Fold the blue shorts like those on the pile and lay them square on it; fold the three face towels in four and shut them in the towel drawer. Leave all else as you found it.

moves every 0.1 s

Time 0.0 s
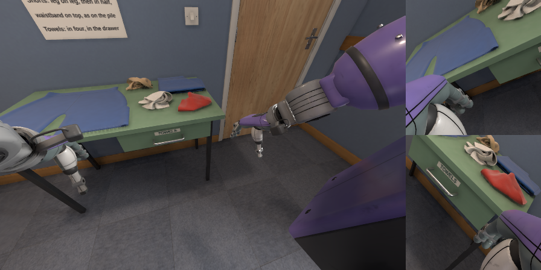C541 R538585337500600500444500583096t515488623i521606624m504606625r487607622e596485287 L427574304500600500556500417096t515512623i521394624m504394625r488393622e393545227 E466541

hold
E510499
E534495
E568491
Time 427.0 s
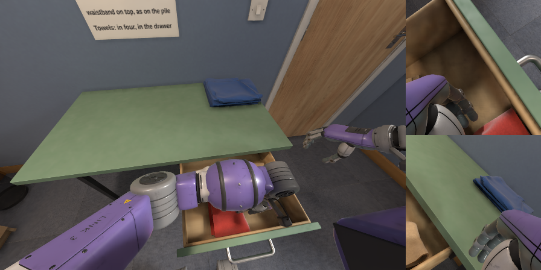C549 R595598316495600508445491583050t515514624i521579625m504580626r488580622e625548221 L539638283442581489421441484051t515486624i521420625m504421625r487420622e474583278 E491549

L509486502503499485500
L507485502503499485500e480502504
L506483502503499486500
L502483502502499488500
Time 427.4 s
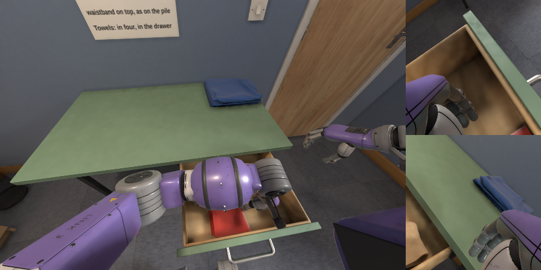C549 R596598316495600508445491583050t515514624i521579625m504580626r488580622e625548221 L543632284461592493410461481051t515486624i521420625m504421625r487420622e466584279 E491549

L499482501502498489500e480498505
L497482501502497490500e480493509
L496482502502497492500e482493508
L494483502501497493500e484493507
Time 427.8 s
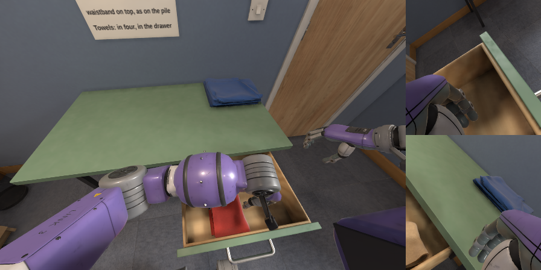C549 R596597316495600508445491583050t515514624i521579625m504580626r488580622e625548221 L543624284476597494406475477051t515486624i521420625m504421625r487420622e458582282 E491549

L494484502501497494500e485494505
L496491501501498497500
L499497500
hold
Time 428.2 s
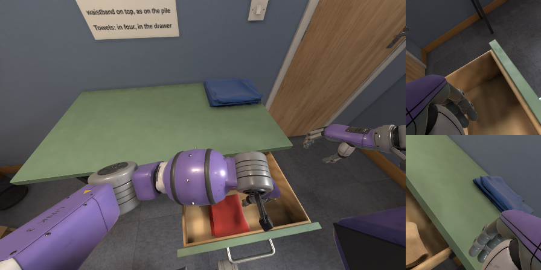C549 R596597316495600508445491583050t515514624i521579625m504580626r488580622e625548221 L542620285482598495405481473051t515486624i521420625m504421625r487420622e454581283 E491549

hold
L494493502500498498500
L486484504501496497500
L475475506502494496500
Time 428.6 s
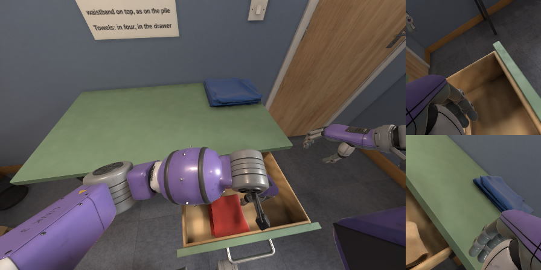C549 R595597316495600508445491583050t515514624i521579625m504580626r488580622e625548221 L539616286484599495406484471051t515486624i521420625m504421625r487420622e450580283 E491549

L467471507502492495500
L461474508501492495500
L458479509501492496500
L456483510501492497500
